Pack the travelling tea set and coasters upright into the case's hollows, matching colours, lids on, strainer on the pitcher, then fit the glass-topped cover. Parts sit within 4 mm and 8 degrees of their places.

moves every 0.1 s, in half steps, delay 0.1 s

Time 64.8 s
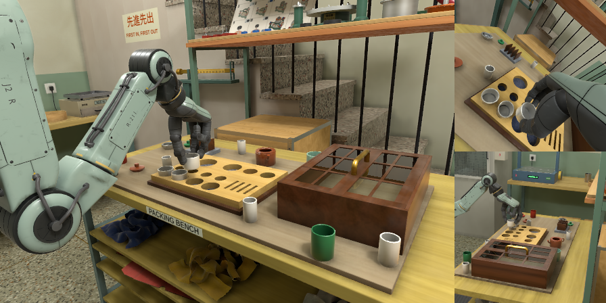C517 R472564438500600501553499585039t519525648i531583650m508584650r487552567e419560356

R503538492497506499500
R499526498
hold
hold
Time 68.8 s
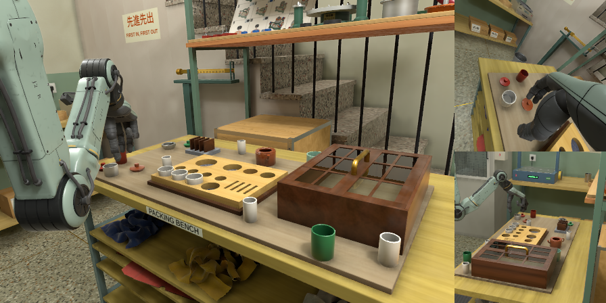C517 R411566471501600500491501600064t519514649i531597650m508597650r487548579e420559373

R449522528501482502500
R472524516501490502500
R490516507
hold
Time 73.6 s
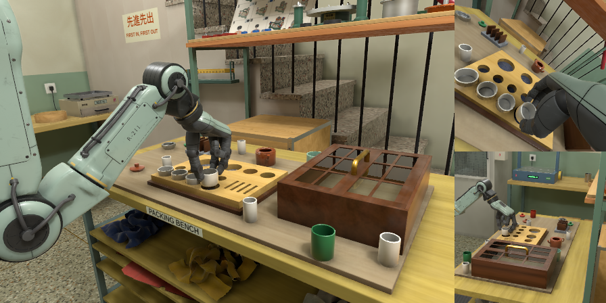C517 R484569428500600500563500578039t519525648i531583650m508583650r487552567e416560354

R501502502
R501506502
R501512502
R500518500
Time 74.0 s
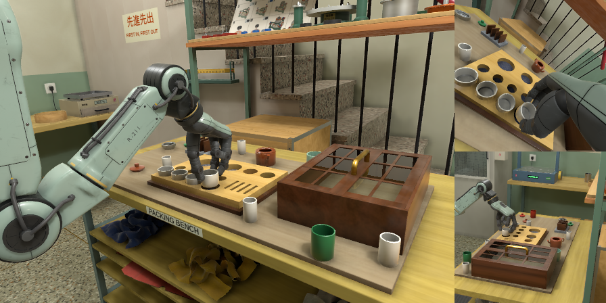C517 R484571428500600500562500578039t519525648i531583650m508583650r487552567e415560353

R500522500
R500524500
R500516500
hold
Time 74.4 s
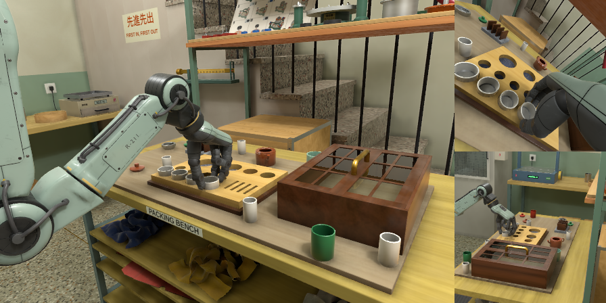C517 R484575428500600500562500578039t519525648i531583650m508583650r487552567e413560351

hold
R500498500t501508499i500496499m500496499
Rt500503500i500499500m500499500
R500498500t500499500i500501500m500501500
hold
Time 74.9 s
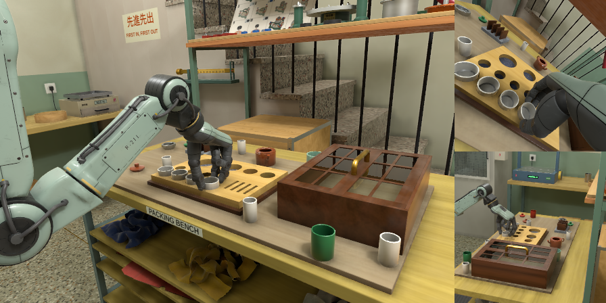C517 R484575428500600500562500578041t519524649i531584650m508584650r487552567e413560351

Rt500499500i500501500m500501500
R500498500i500501500m500501500
Rt500497500i500503500m500503500
R500496500t500494500i500508500m500508500r500498503
R499480498i500508500m500508500r500497507
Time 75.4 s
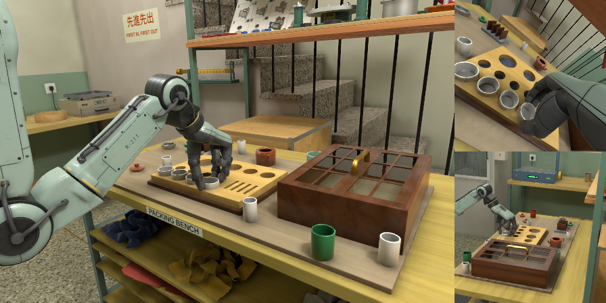C517 R484575428500600500562500578045t519522649i531586650m508586650r487552567e413560351

R498464501500498500500t500497500r500497508
R489456514500494500500i500503500r500498508
R478458531500492500500t501501500r500499506
R462468553500486500500
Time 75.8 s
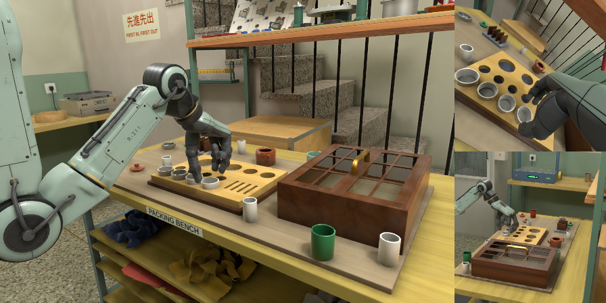C517 R483567430500600500560500580057t519518649i531593650m508593650r487548577e418560356

R447480572500482500500
R440488580500480500500
R436496582501480502500
R436500582501480502500
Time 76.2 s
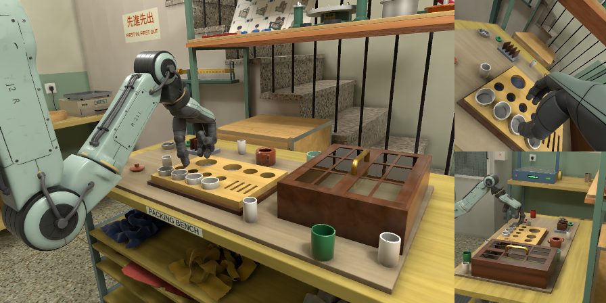C517 R469563448501600500547500588056t520519649i531594650m508593650r487548579e423560363

R437500584501480502500
R439502583501480502500
R439504583501480502500
R442508579503480501500
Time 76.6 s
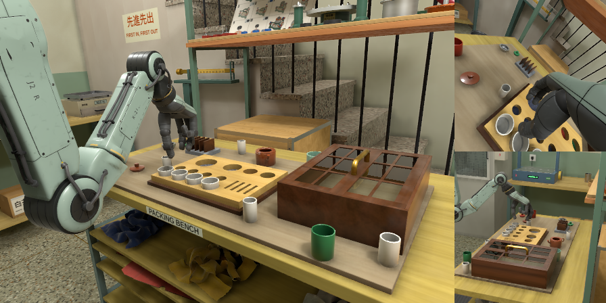C517 R457563464500600499535501594056t520519649i531594650m508593650r487548579e426559373

R446514570503482501500
R461520551501488502500
R478522531501492502500
R489516514
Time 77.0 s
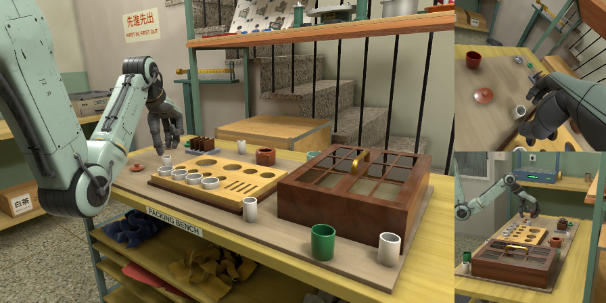C517 R446567478500600499524501597056t520519649i531594650m508593650r487548579e426558379

hold
hold
hold
hold
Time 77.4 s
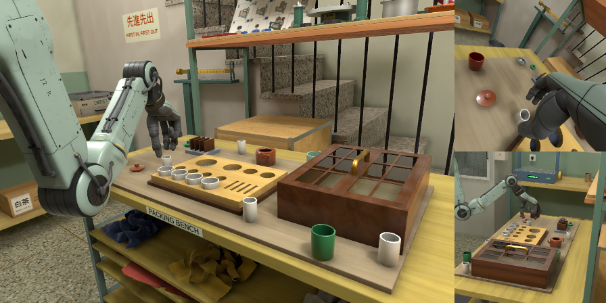C517 R446568479500600500523500597056t520519649i531594650m508593650r487548579e426558379

R504508498t500502500i500498500m500498500
R505518497t500505500i500495500m500495500
R505524497t500505500
R502522499t500505500i500495500m500495500
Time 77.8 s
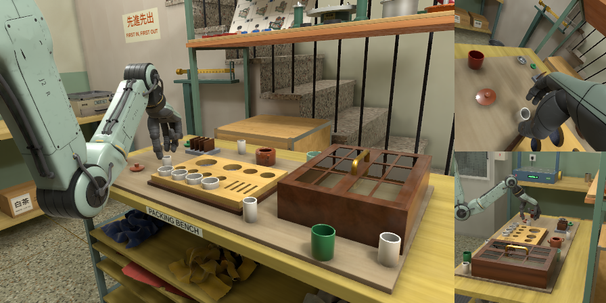C517 R446571478500600500523500597050t520521649i531591650m508590650r487548579e425558377

R500522500t500504500i500495500m500495500
R500520500t500504500i500495500m500495500
R499512498t500504500i500495500m500495500
Rt500504500i500495500m500495500
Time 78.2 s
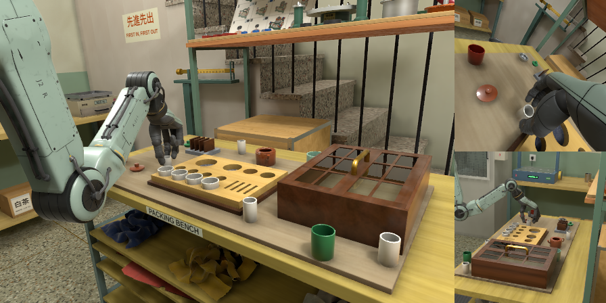C517 R446575478500600499523501597039t520526649i531585650m508584650r487548579e425559375

R500500500t500504500i500495500m500495500
Rt500505500i500495500m500495500
Rt499505500i500495500m500495500
Rt499505500i500495500m500495500
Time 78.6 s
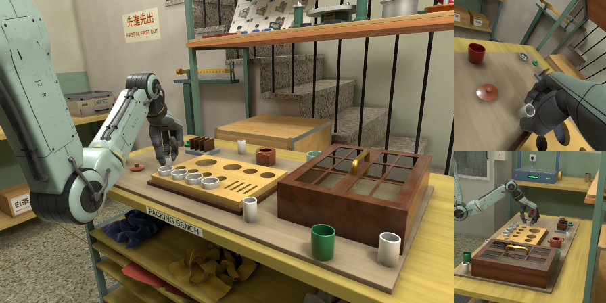C517 R446575478500600500523500597027t520532649i531578650m508578650r487548579e425559375

Rt500505500i500495500m500495500
Rt500502500i500499500m500499500
Rt501506498i499499499m500498498r500500499
R500498500t501510497i499497499m500497498r500500497
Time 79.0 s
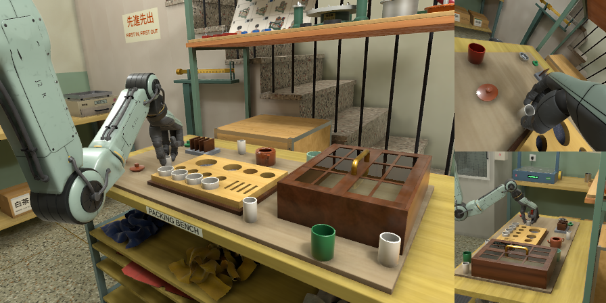C517 R446575478500600500523500597024t519533649i531576650m508576650r487548579e425559375

R500484500t501511497i499495499m500495498r500500496
R502466499500496500500
R507450492500488500500i499494498m500494498r500500496
R516444483500482500500
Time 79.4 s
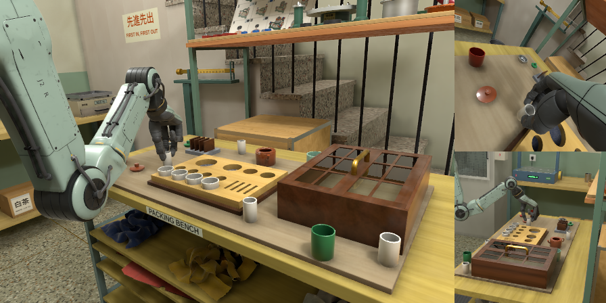C517 R447569477500600500519500598023t520534648i531576650m508576650r487548575e426558378

R530456471500480500500r500500497
R540474459500480500500r500501497
R544492453500480500500
R543508453498482501500r500501497
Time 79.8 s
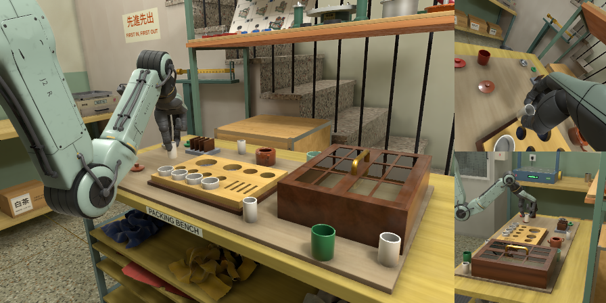C517 R455562469500600501504499600023t520534649i531576650m508576650r487549571e430558377

R529520469498488501500
R513524486500494500500r500501498
R504516495
hold
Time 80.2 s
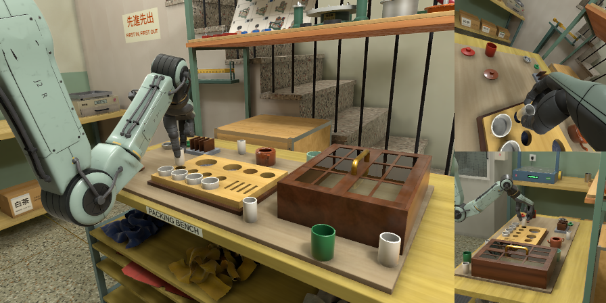C517 R459566465500600501497499600023t520534649i531576650m508576650r487550569e430558373

R500500500r500502499
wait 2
R500502500
R500508500
R500514500
